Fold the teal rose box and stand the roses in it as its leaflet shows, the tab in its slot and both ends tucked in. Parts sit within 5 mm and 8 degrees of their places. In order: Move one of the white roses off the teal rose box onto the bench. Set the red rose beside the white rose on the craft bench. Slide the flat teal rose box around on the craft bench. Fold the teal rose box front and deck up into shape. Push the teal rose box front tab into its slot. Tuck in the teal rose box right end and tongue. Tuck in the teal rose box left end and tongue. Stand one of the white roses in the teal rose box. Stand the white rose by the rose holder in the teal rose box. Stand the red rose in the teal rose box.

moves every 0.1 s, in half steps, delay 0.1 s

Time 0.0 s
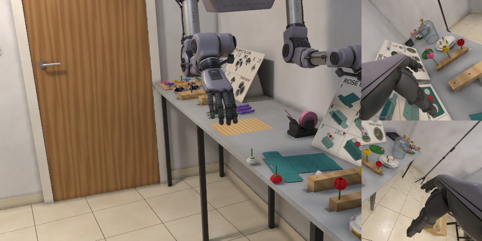C516 R527588555500600500527500404096t515488623i526605624m505606625r484606622l460602603e511566653 L648607578500600500473500596096t515512623i526395624m505394625r484394622l460398603e612562676

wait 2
Rr501490501l500498501
Rr504458494l505476507
Rr505437467l511447495
Rr504449447l512439467
Rr501477457l507461453
Rr500496479l502489465
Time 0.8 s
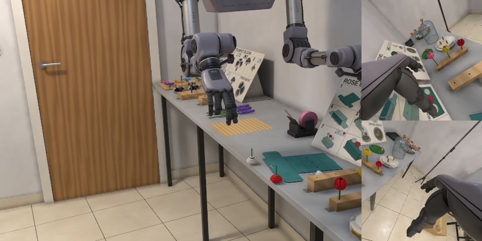C516 R527588555500600500527500404096t515488623i526605624m505606625r489540575l474536577e511566653 L648607578500600500473500596096t515512623i526395624m505394625r484394622l460398603e612562676

Rr500499493l499502485
Rr500500495l500501494
B499497502
B497490509
B495480518
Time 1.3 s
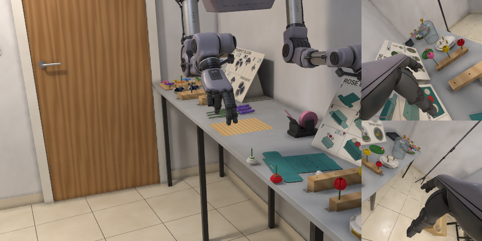C516 R527588554500600500528500404096t515488623i526605624m505606625r489540567l473537560e510566653 L648607579500600500472500596096t515512623i526395624m505394625r484394622l460398603e611562676

B492469527
B490460534
B488451542
B486444548
B485438553
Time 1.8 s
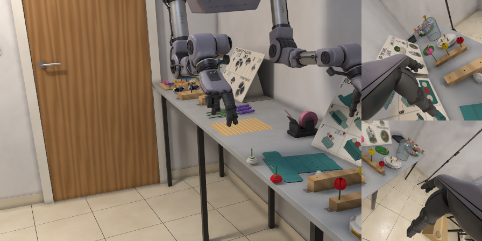C516 R525588550500600500541500409096t515488623i526605624m505606625r489540567l473537560e495566645 L642607590500600500459500591096t515512623i526395624m505394625r484394622l460398603e592562682

B485435555
B485433558
B484432559
B485433558
B486437554
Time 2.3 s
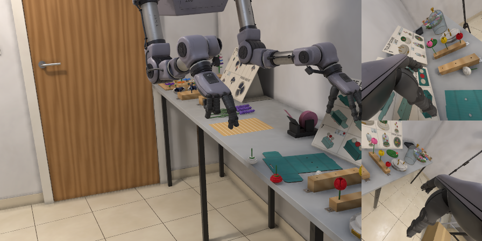C516 R522588542500600500559500419096t515488623i526605624m505606625r489540567l473537560e473565629 L628607606500600500441500581096t515512623i526395624m505394625r484394622l460398603e560562685

B486441551
B487449545
B489456538
B491464532
B493474522
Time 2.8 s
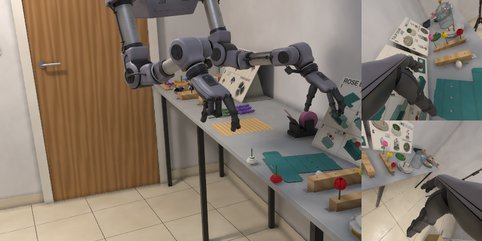C516 R522588536500600500571500429096t515488623i526605624m505606625r489540567l473537560e460566614 L616607616500600500429500571096t515512623i526395624m505394625r484394622l460398603e536562683

B496484514
hold
B498498506
B494497514
B489493525
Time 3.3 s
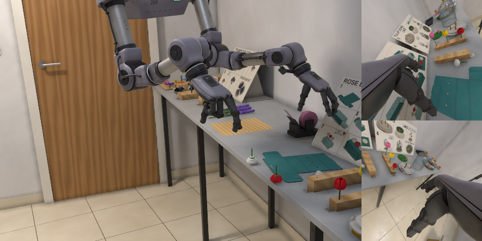C516 R524588536500600500574500433096t515488623i526605624m505606625r489540567l473537560e458566612 L615607620500600500426500567096t515512623i526395624m505394625r484394622l460398603e532562684

B484490535
B480487544
B477485553
B475482561
B472480568
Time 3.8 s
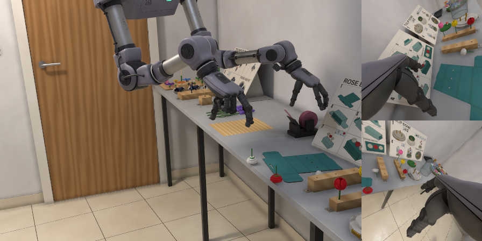C516 R534588547500600500583500444096t515488623i526605624m505606625r489540567l473537560e458566612 L611607643500600500417500556096t515512623i526395624m505394625r484394622l460398603e518562696

B470479572
B468477577
B467476580
B466476581
B465475584
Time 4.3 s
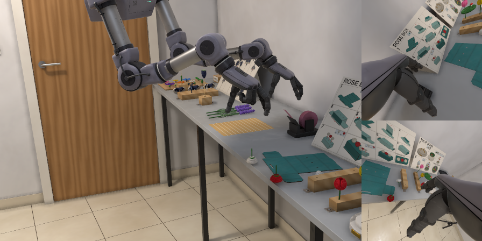C516 R549588570500600500595500469096t515488623i526605624m505606625r489540567l473537560e458565612 L597607684500600500405500531096t515512623i526395624m505394625r484394622l460398603e492562709

B466476582
B467477579
B468477577
B470479572
B473481566
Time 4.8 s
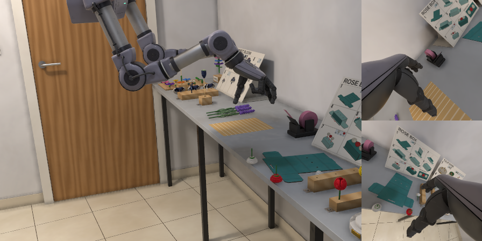C516 R556588601500600500600500501096t515488623i526605624m505606625r489540567l473537560e457566612 L566607724500600500400500499096t515512623i526395624m505394625r484394622l460398603e462562715

B475482561
B477484555
B481487545
B484490537
B489493527
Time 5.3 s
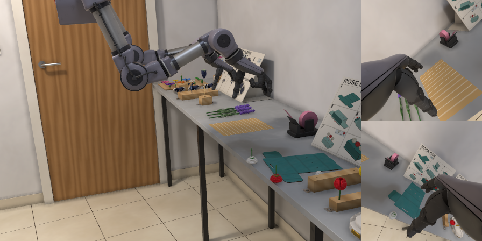C516 R557588619500600500598500518096t515488623i526605624m505606625r489540567l473537560e457566612 L544607742500600500402500482096t515512623i526395624m505394625r484394622l460398603e443562714

B493496517
hold
hold
hold
R498482502493488493500t500503501i500497501m500497500 L493460511499508494500 B500500501
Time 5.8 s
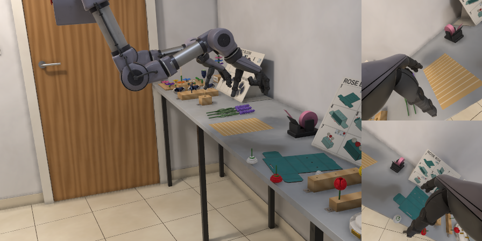C516 R557588623500600500597500522096t515488623i526605624m505606625r489540567l473537560e457566612 L539607745500600500403500477096t515512623i526395624m505394625r484394622l460398603e440562714

R494464501484478486500t500507501i499493501m500493500 L485420522499516490500
R491458505482474482500t500510501i499490501m500490500 L484404530500520488500
R492458503482472482500t500511501i499490500m500489500 L484402528498522488500
R492460501480472481500t500510500i499491500m500489500 L483402526498522488500
R492458501480472481500t500510500i499490500m500489500 L482400528498522486500
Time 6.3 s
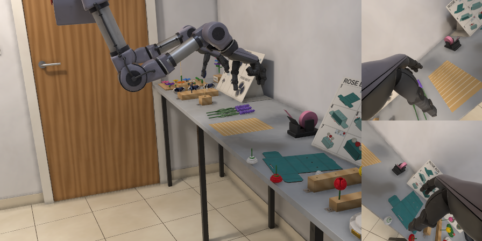C516 R556577623518597486589491545076t515501625i525592626m505593625r489540567l473537560e454566614 L535583752511599498401511494096t515512623i526395624m505394625r484394622l460398603e436564723

R494458501482474482500t500511500i499490500m500489500 L484404528498522488500
R494458501482474484500t500505500i500499500m500498500r500500499 L484404528498522488500
R494460501482472484500t500515499i500494500m500493499r500500497l500501498 L484402528498520488500
R492460501482472482500t500500499i500498500m500498500r500500499l500501500 L484402528496520487500
R492460501480472481500t500501500m500497500r500500501 L484402528496522487500
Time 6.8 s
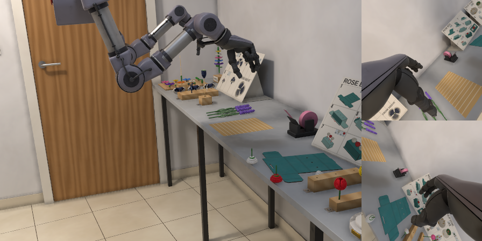C516 R554566623538589477572487568051t515516624i524582626m505581625r489540565l473538559e453567613 L532558759522597494404523513096t515512623i526395624m505394625r484394622l460398603e435561744

R492460501482474482500i500499499l500500501 L484404528498522488500
R494458501482474482500 L484402530498520486500
R492460499482474484500 L484404528496520485500
R492460499480472481500 L484402528496522487500
R494460499482472482500 L484402528498522488500
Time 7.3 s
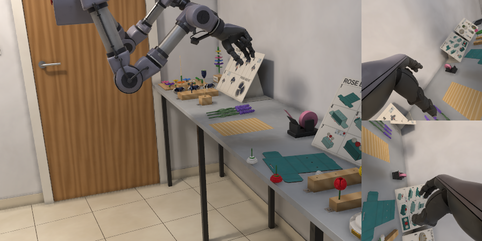C516 R553556623557578474553489584054t515513624i524581625m505581625r489540566l473538560e452567610 L528535766531594488410533529096t515512623i526395624m505394625r484394622l460398603e430547773

R494460499482474482500 L484404528498520486500
R492460499482472482500 L484410528498518488500
R492462499482472484500 L491442519497512492500
R495462495482474484500 L497478506
R497476496489484489500
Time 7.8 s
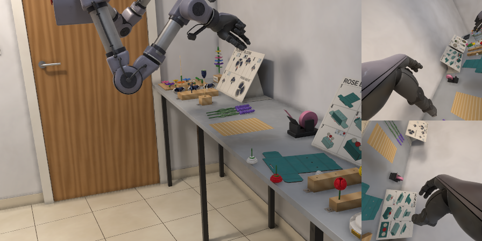C516 R552543623576562480527499596054t515513624i524581625m505581625r489540566l473538560e453566600 L525514771538591481419542541096t515512623i526395624m505394625r484394622l460398603e426533788

R498492500
hold
hold
hold
hold
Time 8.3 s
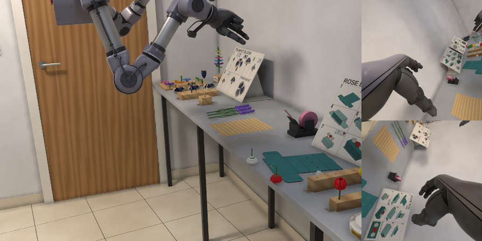C516 R552542623578560481524500597054t515513624i524581625m505581625r489540566l473538560e453566598 L525515771538591481419542541096t515512623i526395624m505394625r484394622l460398603e426533788

hold
R500500498
hold
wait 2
R500502500
R500506500e502506502 L500506500e502506500
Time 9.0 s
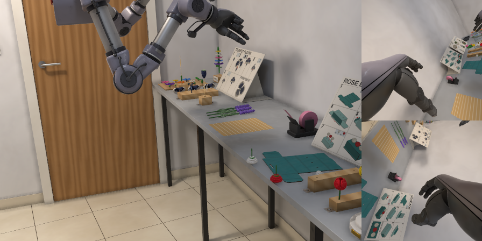C516 R552543623578560481524500597054t515513624i524581625m505581625r489540566l473538560e453566598 L525515771538591481419542541096t515512623i526395624m505394625r484394622l460398603e426533788

R500514500e502514502 L500514500e502514500
R500520500e502522502 L500522500e502522500
R500526500e502528500 L500526500e502526500
R500534500e502534500 L500534500e500534500
R500540500e500540500 L500540500e500540500
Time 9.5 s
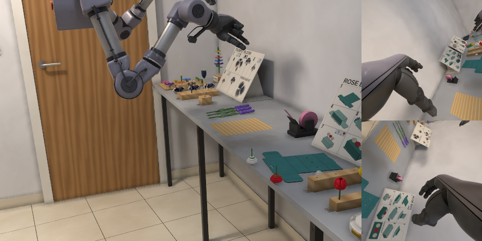C516 R552549623578560481525500597054t515513624i524581625m505581625r489540566l473538560e453572598 L525521771538591481419542541096t515512623i526395624m505394625r484394622l460398603e426539788

R500546500e498544500 L500546500e498544500
R500552500e494544501 L500550500e496546499
R500552500e494544501 L500552500e496546499
R500548500e498544500 L500548500e498544500
R500542500e502544500 L500544500e500544500
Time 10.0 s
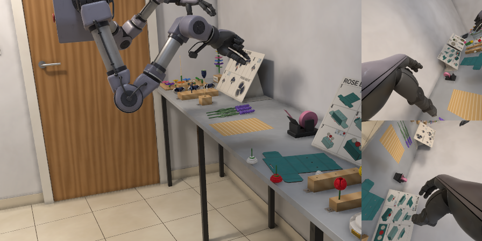C516 R552562623578560481525500597054t515513624i524581625m505581625r489540566l473538560e452584598 L525534771538591481419542541096t515512623i526395624m505394625r484394622l460398603e425551788

R500544500e500544500 L500544500e500544500
R500544500e500544500 L500544500e500544500
R500546500e500544500 L500544500e500544500
R500542500e500542500 L500542500e500542500
R500540500e502542500 L500542500e500542500
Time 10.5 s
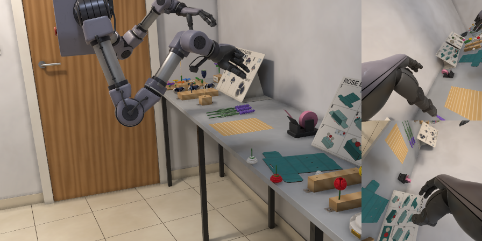C516 R552573623578560481524500597054t515513624i524581625m505581625r489540566l473538560e452595598 L525545771538591481419542541096t515512623i526395624m505394625r484394622l460398603e425563788

R498544500e500544500 L500544500e500544500
R500542500e502544500 L500542500e502544500
R500544500e502544500 L500544500e500544500
R500542500e502542500 L500542500e500542500
R500544500e500542500 L500544500e500542500
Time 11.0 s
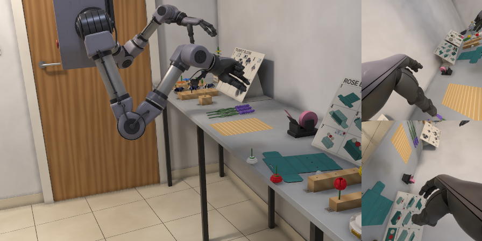C516 R552585623578560481524500597054t515513624i524581625m505581625r489540566l473538560e452607598 L525557771538591481419542541096t515512623i526395624m505394625r484394622l460398603e425574788

R500544500e500544500 L500544500e500544500
R500540500e502542500 L500540500e502542500
R500542500e500542500 L500542500e500542500
R500544500e500542500 L500544500e500542500
R500542500e502542500 L500542500e500542500
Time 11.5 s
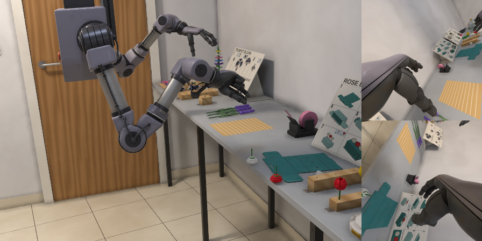C516 R552598623578560481524500597054t515513624i524581625m505581625r489540566l473538560e452618598 L525570771538591481419542541096t515512623i526395624m505394625r484394622l460398603e425586788

R500542500e500542502 L500542500e500542500
R500542500e502542500 L500542500e500542500
R500544500e500542500 L500542500e500542500
R500540500e502540500 L500540500e502540500
R500542500e502542500 L500542500e500542500
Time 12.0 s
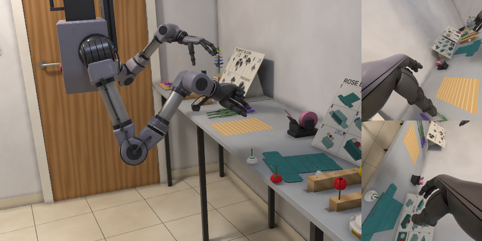C516 R552609623578560481524500597054t515513624i524581625m505581625r489540566l473538560e452630598 L525581771538591481419542541096t515512623i526395624m505394625r484394622l460398603e425597788

R500542500e502542500 L500542500e500542500
R500542500e502542500 L500542500e500542500
R500542500e500542500 L500542500e500542500
R500544500e500544500 L500544500e500544500
R500546500e500544500 L500546500e500546500
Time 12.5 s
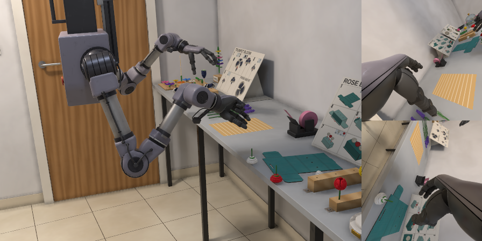C516 R552619623578560481524500597054t515513624i524581625m505581625r489540566l473538560e452641598 L525591771538591481419542541096t515512623i526395624m505394625r484394622l460398603e425608788

R500542500e502544500 L500544500e500544500
R500542500e502542500 L500542500e500542500
R500544500e500544500 L500544500e500544500
R500542500e502544500 L500542500e502544500
R498536500e506542501 L500536500e504540501
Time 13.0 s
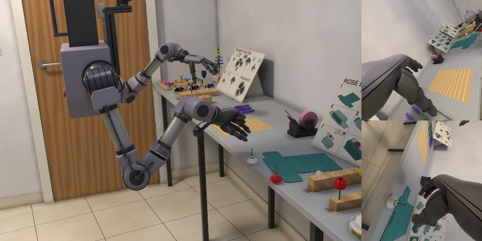C516 R552631623578560481524500597054t515513624i524581625m505581625r489540566l473538560e452653598 L525604771538591481419542541096t515512623i526395624m505394625r484394622l460398603e425620788

R500530500e508538501 L500530500e506536501
R500522500e506528501 L500522500e504526501
R500514500e504516501 L500514500e502516500
R500508500 L500508500
hold
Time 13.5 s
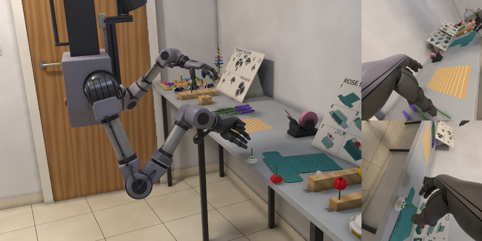C516 R552636623578560481524500597054t515513624i524581625m505581625r489540566l473538560e454659598 L525608771538591481419542541096t515512623i526395624m505394625r484394622l460398603e426626788

hold
hold
hold
R507528495
R513554492
R515562490498500502500
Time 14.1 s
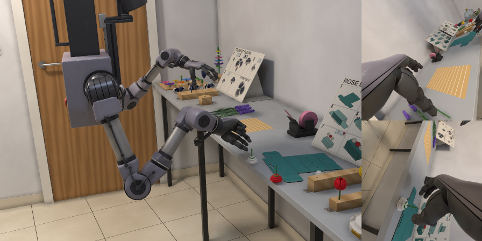C516 R553641622577560481525500597054t515513624i524581625m505581625r489540566l473538560e451660596 L525608771538591481419542541096t515512623i526395624m505394625r484394622l460398603e426626788

R515552494
R515540496
R512530498
R506518499
hold
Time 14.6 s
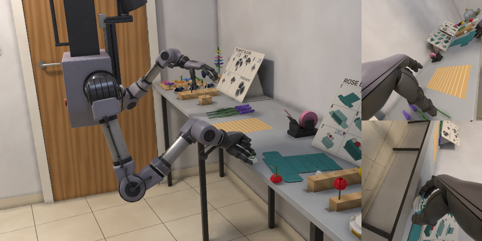C516 R556651621577560480524501597054t515513624i524581625m505581625r489540566l473538560e448660595 L525608771538591481419542541096t515512623i526395624m505394625r484394622l460398603e426626788

hold
hold
Rt500504500i500496501m500497500
Rt500505500i500495501m500495500
Rt500505500m500495500
Rt500504500i499495500m500495500
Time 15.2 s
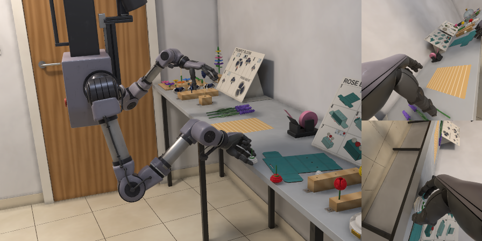C516 R556651621577560480524501597046t515516625i523577626m505578625r489540566l473538560e448660596 L525608771538591481419542541096t515512623i526395624m505394625r484394622l460398603e426626788

Rt500504500i499494500m500495500
Rt500504500i499494500m500495500
Rt500504500i499494500m500495500
Rt500499500i500498500m500495500
Rm500495500
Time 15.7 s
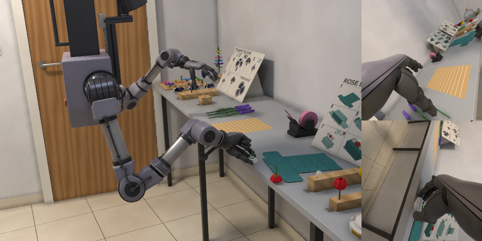C516 R556651621577560480524501597036t515520625i523571626m505570625r489540566l473538560e448660596 L525608771538591481419542541096t515512623i526395624m505394625r484394622l460398603e426626788

Rm500495500
Rm500495500
Rm500495500
Rt500503500i500497500m500499500
Rt500508499i500495499m500499499r500500498l500500499
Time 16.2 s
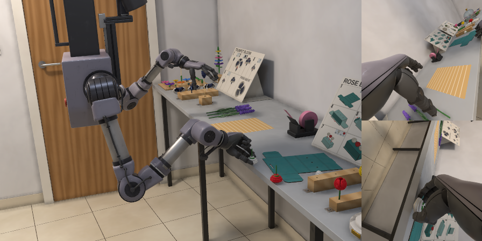C516 R556651621577560480524501597034t515518625i523570626m505564626r489540566l473538560e448660596 L525608771538591481419542541096t515512623i526395624m505394625r484394622l460398603e426626788

Rr500500497l500500497
Rm500498499
Ri500496499m500497499r500500497
Rt501507499l500500498
Rr500501498
R504488502r500501498l500501498
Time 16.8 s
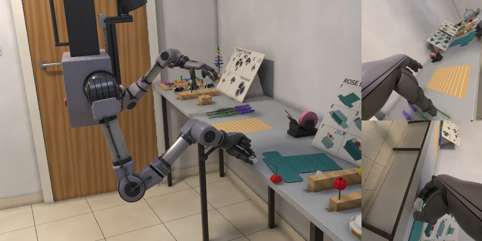C516 R556651621577560480524501597031t515520624i522568625m505564625r489540562l473538556e448660596 L525608771538591481419542541096t515512623i526395624m505394625r484394622l460398603e426626788

R509466509
R515452522504502502500
R520452535509506507500
R519466541517510512500
R519484543522514517500
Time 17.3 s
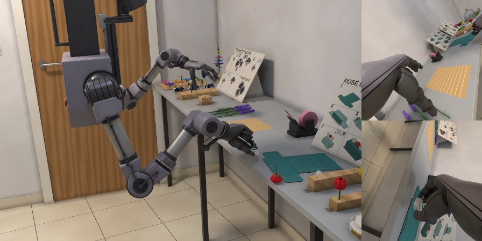C516 R560641628573565481528495596029t515522624i522568625m505563625r488541560l473539554e458659607 L525608771538591481419542541096t515512623i526395624m505394625r484394622l460398603e426626788

R517494542523516521500
R518494545525518521500
R518496545525516521500
R518498545527516522500
R517496542525516521500
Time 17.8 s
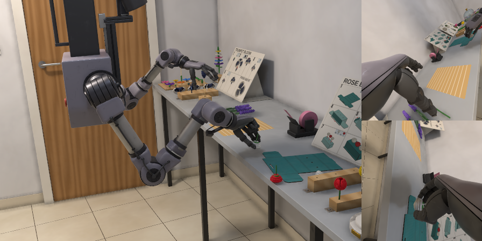C516 R564641638558580488543482589028t515522624i522567625m505563625r488541560l473539554e467655622 L525608771538591481419542541096t515512623i526395624m505394625r484394622l460398603e426626788

R517496542525516521500i500496499m500498499
R519498543525516521500
R519498543525516521500
R517498542525516521500
R519498543525518521500
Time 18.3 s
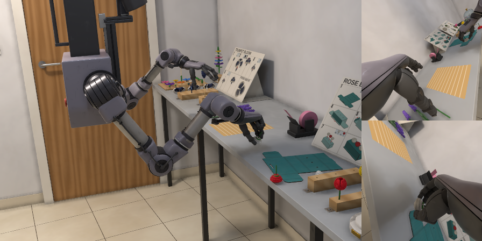C516 R568640651538593503562473574027t515522624i522567625m505563624r488541560l473539554e473649631 L525608771538591481419542541096t515512623i526395624m505394625r484394622l460398603e426626788

R519498543526518519500
R517498541526516519500
R517498541527516522500
R519500541527516522500
R519500541526516519500
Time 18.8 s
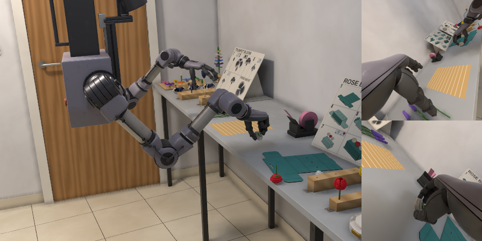C516 R572640662522596520577471557027t515523624i522566625m505563624r488541560l473539554e478645636 L525608771538591481419542541096t515512623i526395624m505394625r484394622l460398603e426626788

R517500541526516519500
R515500540525516521500
R517500542525516521500
R519500543525516521500
R517502541525518521500
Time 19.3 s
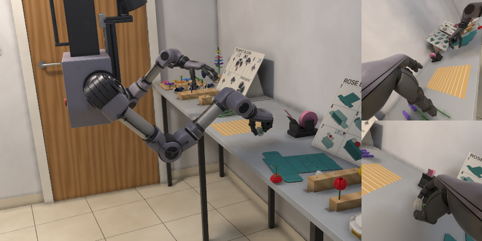C516 R576640674508592539589476539027t515523624i522566625m505562624r488541560l473539554e481640639 L525608771538591481419542541096t515512623i526395624m505394625r484394622l460398603e426626788

R517500541527518522500
R517502541528516520500
R517502542526516519500
R517502542525518521500
R515504540525516521500
